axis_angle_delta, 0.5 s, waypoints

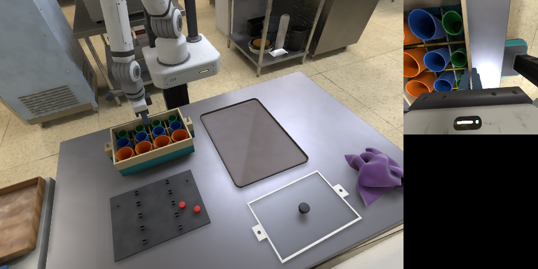R 357 -210 75, 0 0 -100, -100 -1 0, 6. Base. Camera 990 -162 649, -62 17 -76, 35 93 -7

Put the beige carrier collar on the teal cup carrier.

position: 0.0 0.0 0.0; gripper: 2.1
base: 0.0 0.0 0.0
